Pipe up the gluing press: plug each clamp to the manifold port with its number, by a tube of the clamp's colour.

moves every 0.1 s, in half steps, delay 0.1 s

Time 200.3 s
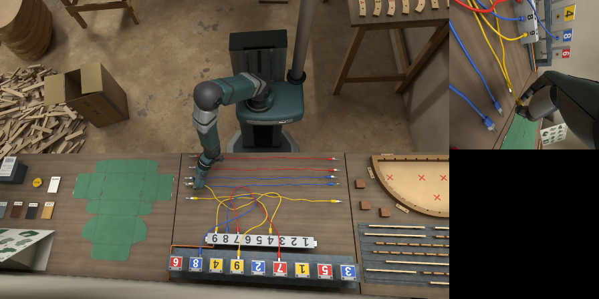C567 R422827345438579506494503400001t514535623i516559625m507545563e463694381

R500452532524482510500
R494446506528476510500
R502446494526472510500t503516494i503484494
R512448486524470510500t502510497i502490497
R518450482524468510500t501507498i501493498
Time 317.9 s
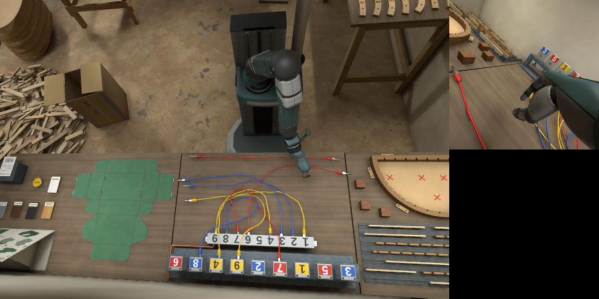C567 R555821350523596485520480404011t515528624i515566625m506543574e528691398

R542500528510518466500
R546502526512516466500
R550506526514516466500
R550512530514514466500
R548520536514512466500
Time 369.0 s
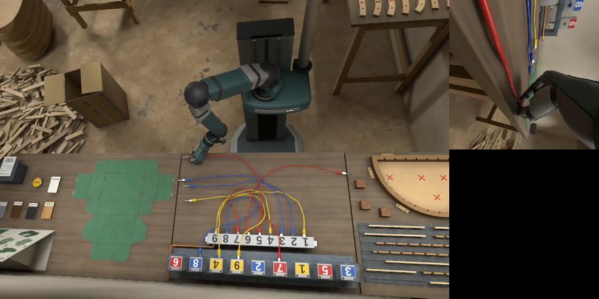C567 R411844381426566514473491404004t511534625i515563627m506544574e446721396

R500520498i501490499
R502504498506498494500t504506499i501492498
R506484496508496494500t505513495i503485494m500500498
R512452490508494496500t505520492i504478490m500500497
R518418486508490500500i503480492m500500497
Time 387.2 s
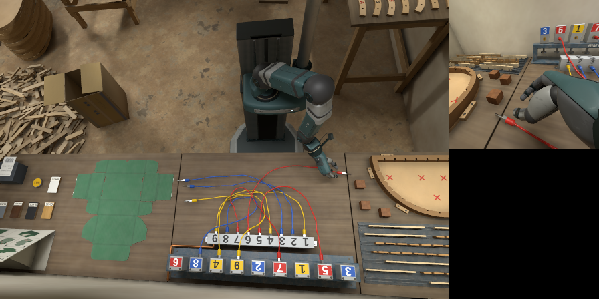C567 R589831351571570492488501401012t515528624i515566625m506544574e555708381

R504532514502500496500
R500516506
R500506502
hold
hold
hold
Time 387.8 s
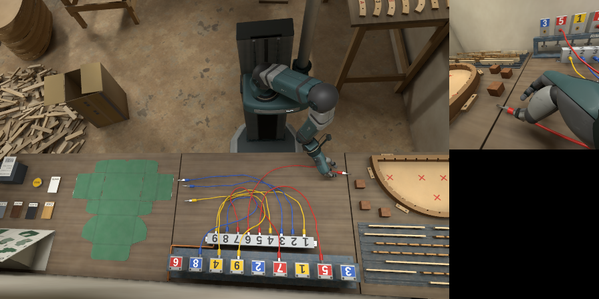C567 R590835352572569493488502401012t515528624i515566625m506544574e557713379

R512506500500500498500
R524514500500498496500
R530522500500496496500
R528526500500498496500
R518528500500498496500
R508530500
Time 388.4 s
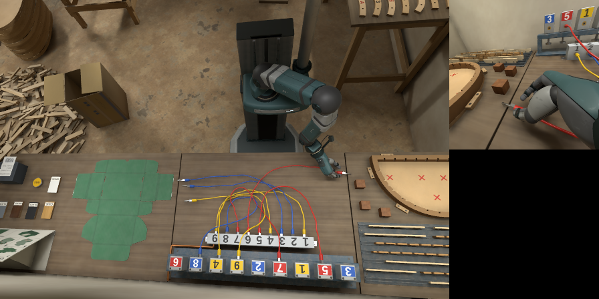C567 R596840352575566495491503400012t515528624i515566625m506544574e562719378

R502524500
R500518500
R500512500
Rt500501500
R502510502t500507499i500494499m501500499
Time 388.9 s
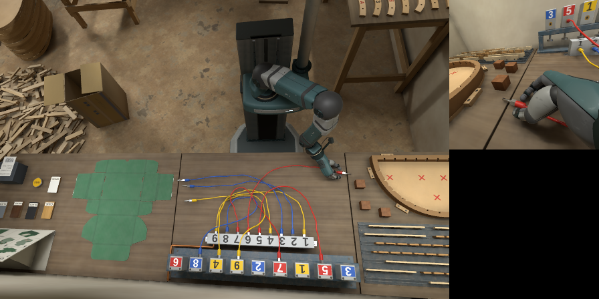C567 R596843352575566494491502400011t516528624i516565625m506544574e563723377

Rt500513497i501489497m501500497
R502510502t501518494i502483494
R502516504t501516494i502483494m500500497
R500522504t500514495m500500497
R500524504m500500497
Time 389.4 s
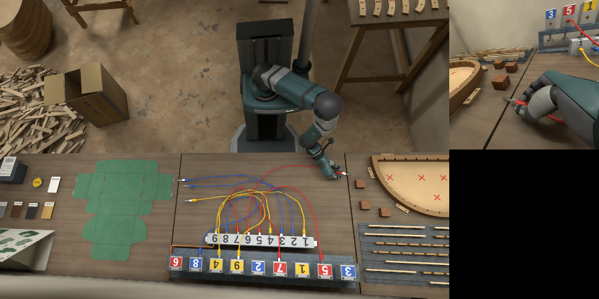C567 R596844352576565494491501400001t517536622i517560623m507544571e563724377

Rm500500497
Rm500500497
hold
Rm500500497
R500520504
R498504502506500504500
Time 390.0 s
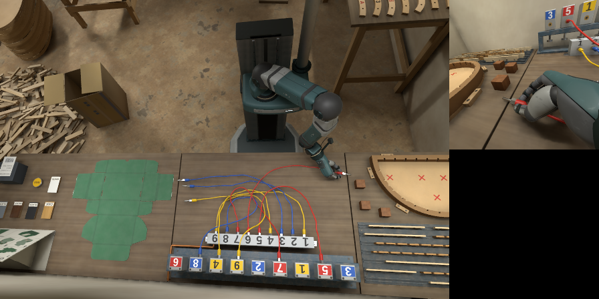C567 R596844352576565493491501400000t518536622i517560623m507544565e563724377

R492484500506502504500m500501498
R484452496506506502500
R478418492504508498500t501511496i502487496
R470400490504510498500t501505499i501493499
R462400484506512498500t500503500i500495499
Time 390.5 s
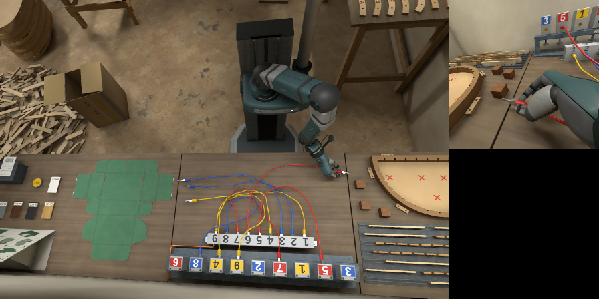C567 R592830351575566492486505401001t516536623i517560624m507545563e556708382

R448410470506518498500t501506499i501493498
R432428458506522498500t501506498i501494498
R422450444506526498500t501505498i501495498
R414468438506530498500t501507498i500493498
R406478438506530498500t501509497i501491497
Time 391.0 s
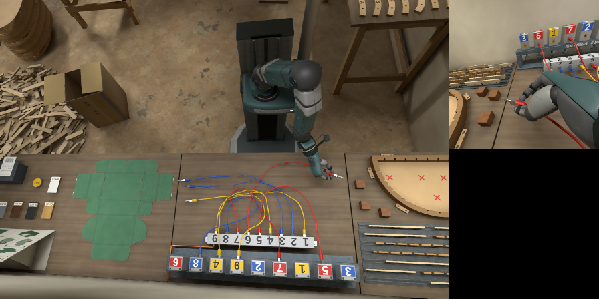C567 R575813339574565481466511407002t516535623i516560624m507545563e538691388

R400482442504530498500t501511496i501489496
R396482448504532498500t501513495i502487495
R394482452504532498500t501514495i502485495
R392482458504532498500t502515494i503484494
R388482464504532498500t502516494
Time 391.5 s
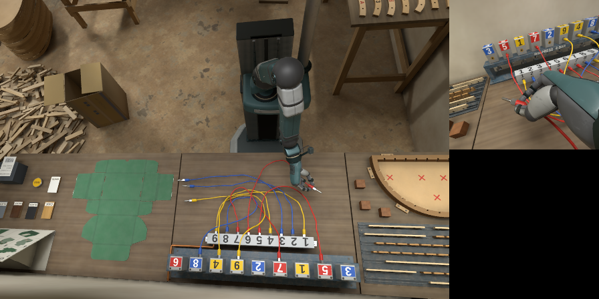C567 R550808326568564464442516420001t516536623i516559624m507545563e524687389

R386482470504532498500t502517494i503483493
R386482476502532498500
R386482482502530498500
R384482488504532498500
R384480494504532496500
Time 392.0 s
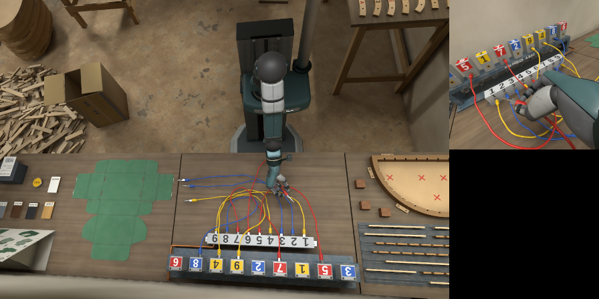C567 R521804320558564449424520439001t517536623i516559624m507545563e512683393

R382480498502532496500
R384480496502530496500
R386480490504530496500
R388482480504528496500
R388482470502526496500
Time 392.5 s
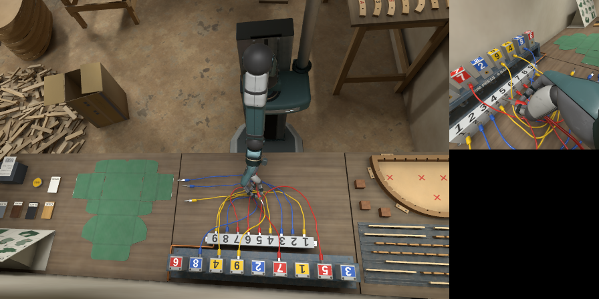C567 R493798317545563437411525461001t517536623i516559624m507545563e503680399

R386486466502526496500
R386488464502526496500
R386492464502524496500
R388496462502522496500
R388502460502522496500
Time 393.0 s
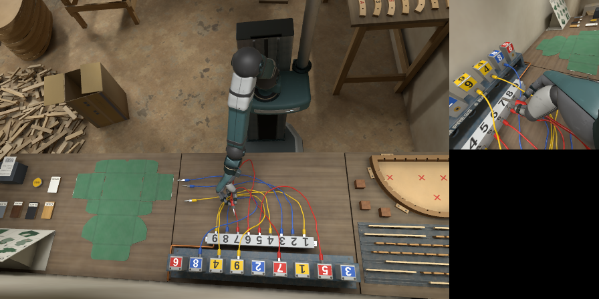C567 R465796307534563430406530481001t517536623i516559624m507545563e494683396

R390506460500520496500
R390510460500518496500
R392516460500518496500
R392522458502518494500
R394528458502516494500
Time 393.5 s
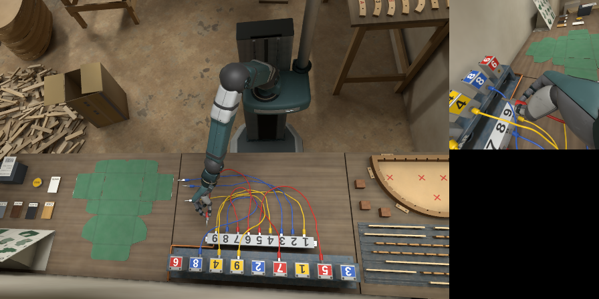C567 R438799295525562426406534497001t517536623i516559624m507545563e483693388

R398528456500514496500
R404528454500512496500
R420526448500510496500
R440526444
R464520446
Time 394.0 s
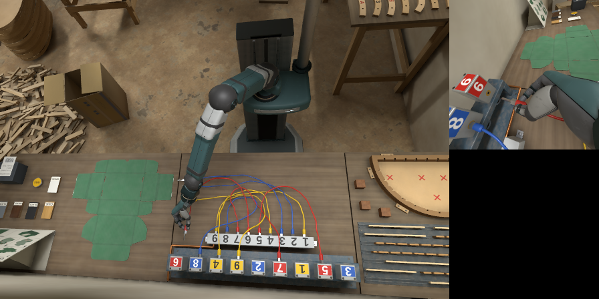C567 R416806282521562424408538506001t517536623i516559624m507545563e472709379

R482516450498498500500
R492510462
R496508474t501514495i503484494
R498504486500498500500t500508498i502490497
Rt500505499i501493498
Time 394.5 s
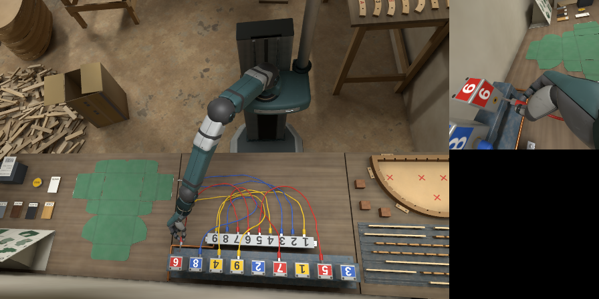C567 R414808273522562424408538505001t517536623i516560624m507545563e470717374

hold
hold
Rt500507498
hold
hold
